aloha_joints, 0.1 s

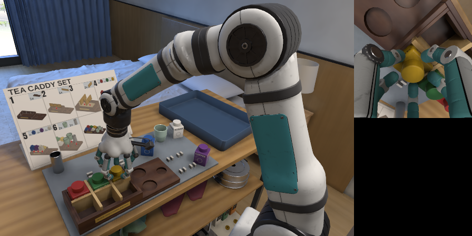R joints 1 18 111 1 47 -70, 561 -6 97, 7 1 -100, 37 93 3, 48, tips 0 -32 147, 31 -10 147, 19 26 147, -19 26 147, -31 -10 146. Torso joints 605. Camera 89 378 651, 48 -72 -51, -80 -59 8
[0.018, 0.313, 1.946, 0.014, 0.815, -1.214, 0.31, 0.000, -0.032, 0.147, 0.031, -0.010, 0.147, 0.019, 0.026, 0.147, -0.019, 0.026, 0.147, -0.031, -0.010, 0.146, 0.605]

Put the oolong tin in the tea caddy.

[0.023, 0.292, 1.932, 0.012, 0.851, -1.209, 0.31, 0.000, -0.032, 0.146, 0.031, -0.009, 0.147, 0.019, 0.026, 0.147, -0.019, 0.026, 0.147, -0.031, -0.010, 0.146, 0.605]
